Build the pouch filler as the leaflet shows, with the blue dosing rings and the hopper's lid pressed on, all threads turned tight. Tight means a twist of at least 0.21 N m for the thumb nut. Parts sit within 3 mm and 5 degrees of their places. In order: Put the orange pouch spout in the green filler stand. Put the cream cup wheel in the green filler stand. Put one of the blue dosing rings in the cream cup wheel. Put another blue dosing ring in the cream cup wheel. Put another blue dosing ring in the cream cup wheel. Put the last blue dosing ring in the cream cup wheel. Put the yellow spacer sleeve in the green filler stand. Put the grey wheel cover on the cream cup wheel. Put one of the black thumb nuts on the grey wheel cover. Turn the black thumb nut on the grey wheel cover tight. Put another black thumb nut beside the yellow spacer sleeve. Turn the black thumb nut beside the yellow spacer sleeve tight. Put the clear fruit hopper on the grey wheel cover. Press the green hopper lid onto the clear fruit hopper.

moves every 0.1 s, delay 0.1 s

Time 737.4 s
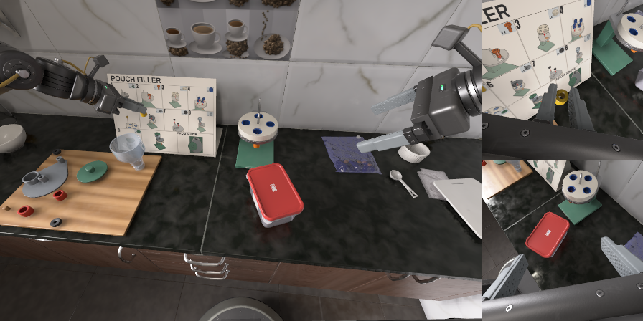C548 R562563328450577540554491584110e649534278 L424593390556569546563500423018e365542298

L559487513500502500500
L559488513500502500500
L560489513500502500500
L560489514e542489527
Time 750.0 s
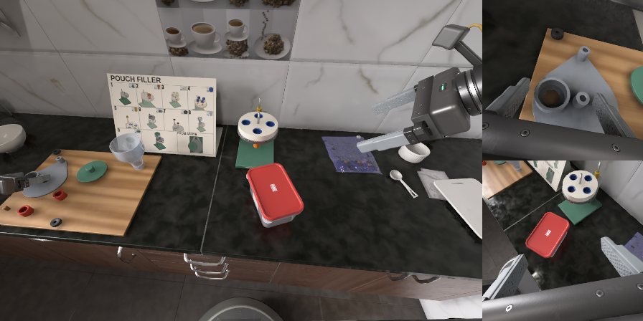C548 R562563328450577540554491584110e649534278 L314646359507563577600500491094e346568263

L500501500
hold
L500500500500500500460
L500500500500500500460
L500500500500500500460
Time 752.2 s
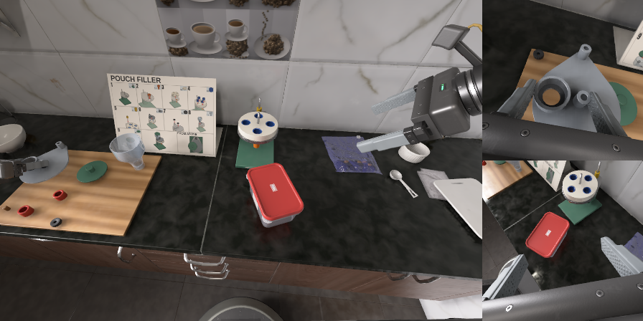C548 R562563328450577540554491584110e649534278 L326626362506563577600501492077e342558254

L546457510500500499500
L547457511
L548458511
L550460512
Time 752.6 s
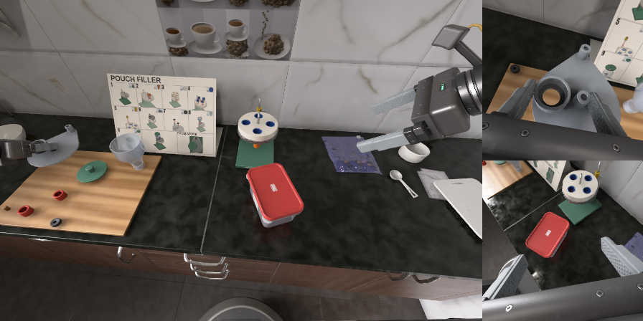C548 R562563328450577540554491584110e649534278 L344610366506563577600500493077e342554251

Re500500500 L552464512e503489516
L555470513e505488521
L557475514
L559480514500501500500
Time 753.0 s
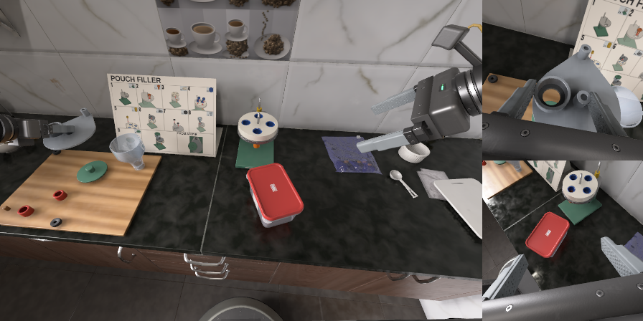C548 R562563328450577540554491584110e649534278 L364597371506563577600500493077e343550256

L560481514
L560482514500501500500
L560483513500501500500
L561483514500502500500e521483543
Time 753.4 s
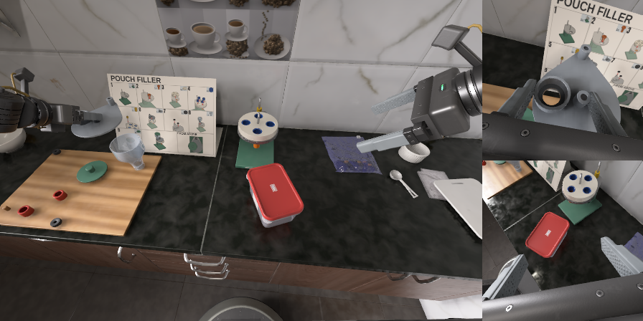C548 R562563328450577540554491584110e649534278 L386590376506563577600500492077e347547269

L561483514e525480544
L561483514e529479545
L560484513500501500500e532481544
L561484513e536480543
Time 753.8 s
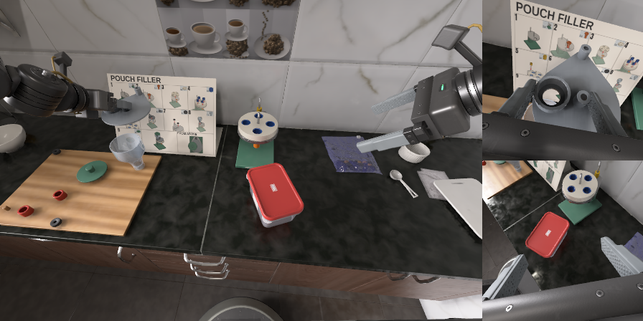C548 R562563328450577540554491584110e649534278 L409584382507563577600500490077e356540286

L561485514500501500500
L561486514
L561486514500501500500
L562489513
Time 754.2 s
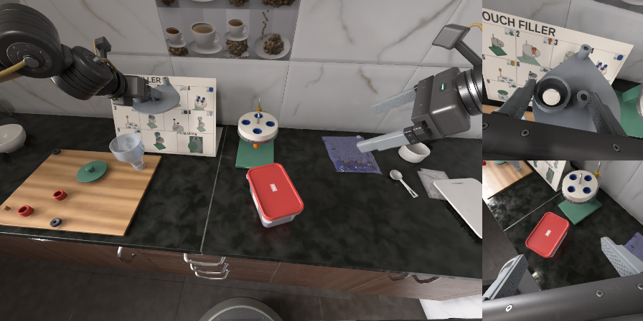C548 R562563328450577540554491584110e649533278 L432578387508564577599500489077e371532302

L562492513
L562497513e554488530
L561501514e555492527
L559507513e554497524
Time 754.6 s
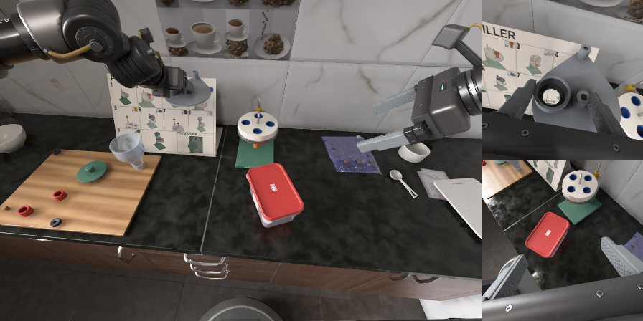C548 R562563328450577540554491584110e649534278 L456576392509564577599500488077e391528315

L554513512e551504521
L543517509
L532519507
L518516504
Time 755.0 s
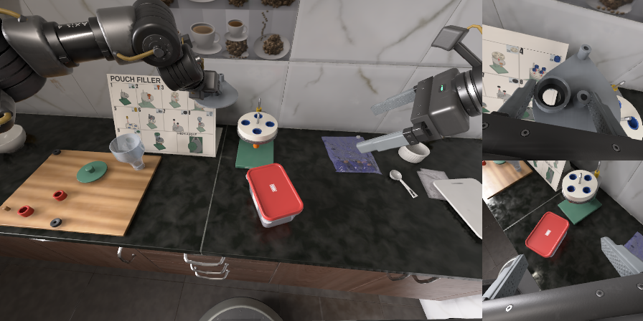C548 R562563328450577540554491584110e649534278 L475581397508564577599501489077e410528323

L507512501
L501506500
hold
hold
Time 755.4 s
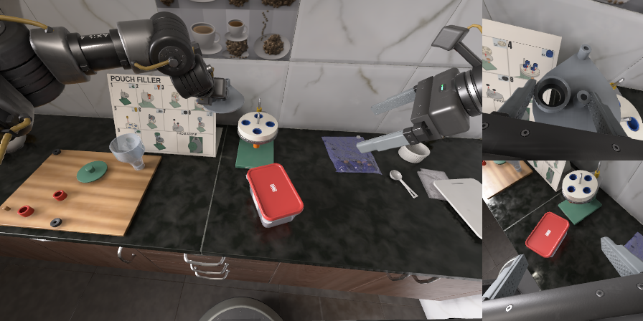C548 R562563328450577540554491584110e649534278 L478585398509564577599500488077e415531325

hold
L505501499
L512502498
L524505496
L535507495
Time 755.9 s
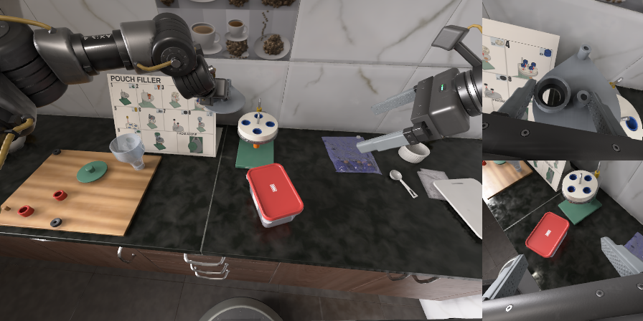C548 R562563328450577540554491584110e649534278 L480586397509564577599500488077e417532326

L546509494
L550510494
L548510494
L542509494
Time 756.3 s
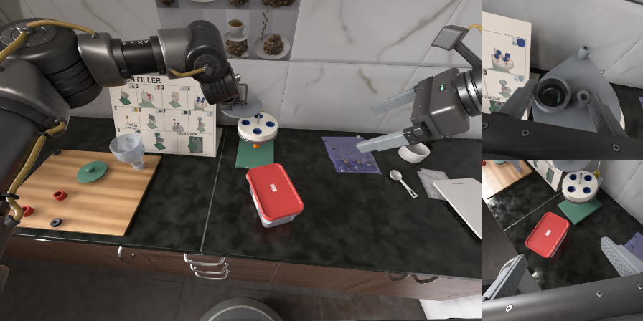C548 R562563328450577540554491584110e649534278 L496589396509564577599500488077e431533328

L529509495
L516509497
L505506499
hold
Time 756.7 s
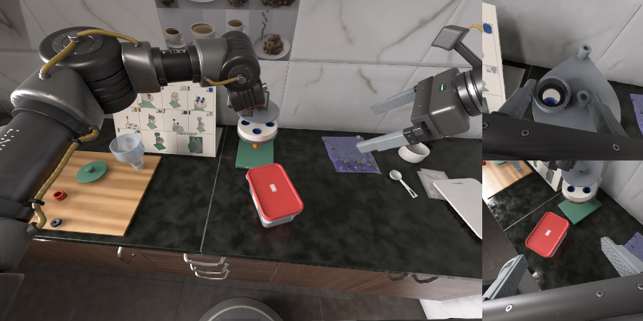C548 R562563328450577540554491584110e649534278 L508593394509564577599501489077e443536328

hold
hold
hold
hold
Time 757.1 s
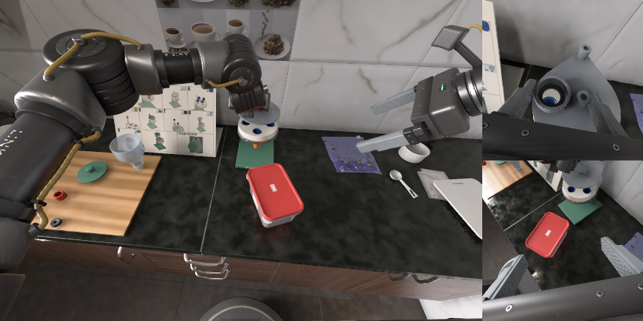C548 R562563328450577540554491584110e649534278 L508594394509564577599500488077e444537328

L500500500
L500501500
L500504499
L500505499
L500506499
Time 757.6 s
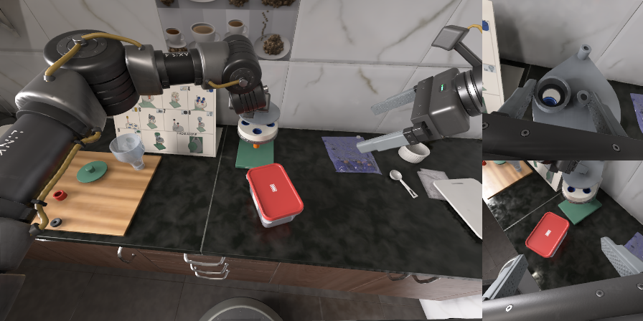C548 R562563328450577540554491584110e649534278 L508594394509564577599500488077e444537329

L500507500
L500509500
L500507500
L500506499
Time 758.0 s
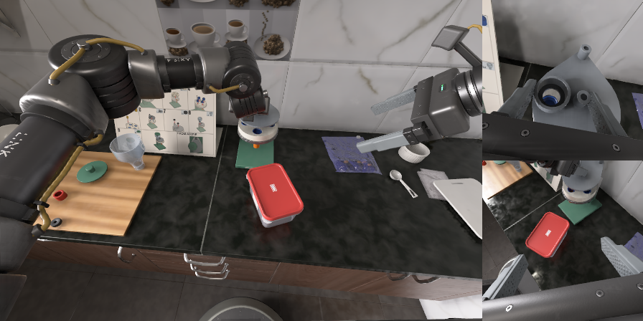C548 R562563328450577540554491584110e649534278 L508597394508564577599500489077e444539329

L500505499
L500505499
L500505499499500500500
hold
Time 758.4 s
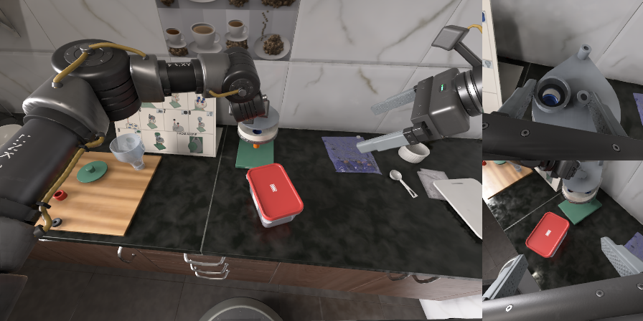C548 R562563328450577540554491584110e649534278 L508599394509562578599500489077e443540329

hold
L500500500500500500500
L500500500499500500500
hold
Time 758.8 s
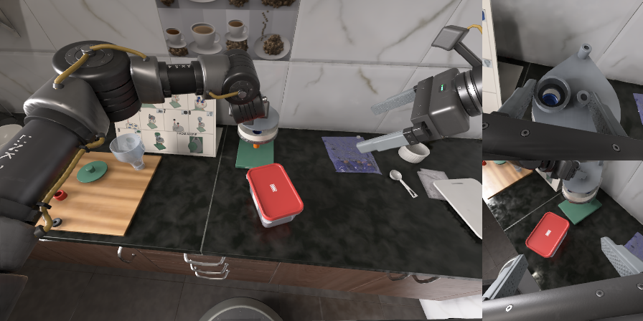C548 R562563328450577540554491584110e649534278 L508599394509562578599500489077e443541329

hold
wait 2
L501501501498500500500
L501502503
L500502503
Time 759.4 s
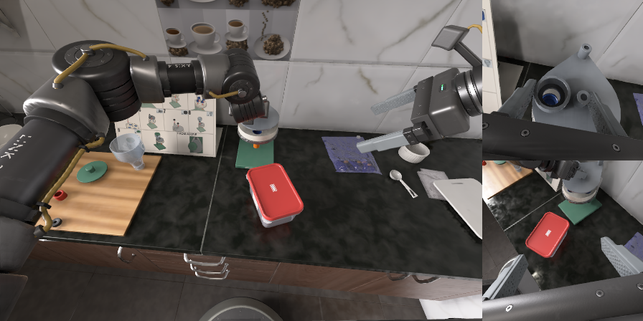C548 R562563328450577540554491584110e649534278 L508599394509562578599500489077e443540329

L498502503
L497502501
L497502500
L499502498
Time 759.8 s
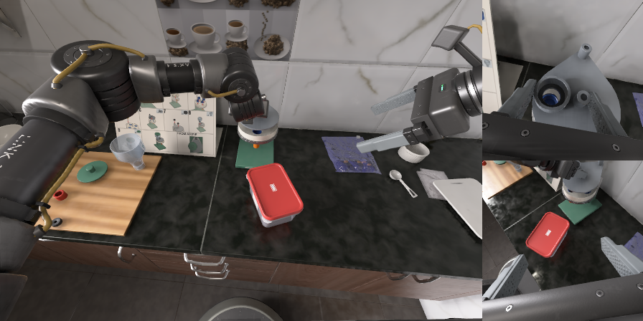C548 R562563328450577540554491584110e649534278 L508599394509563577599499489077e443540329

L501499497
L503499498
L504499500
L503499501
